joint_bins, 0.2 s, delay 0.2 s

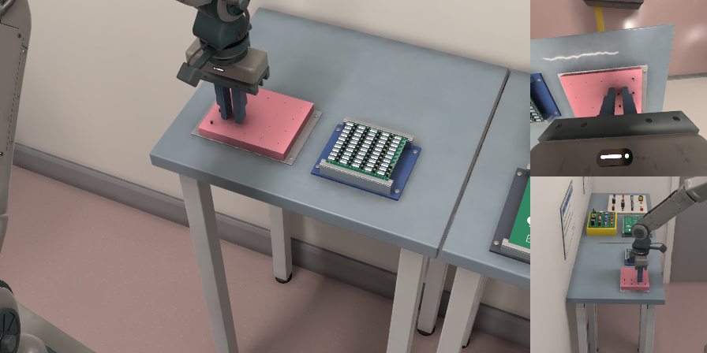R joints -24 42 -23 97 22 45 161, 594 65 834, 0 0 -100, -15 99 0, 13. Torso joints 473. Camera -48 -481 1651, 52 40 -76, 56 -83 -5

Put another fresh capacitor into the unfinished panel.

128 127 128 128 128 129 128 0 128
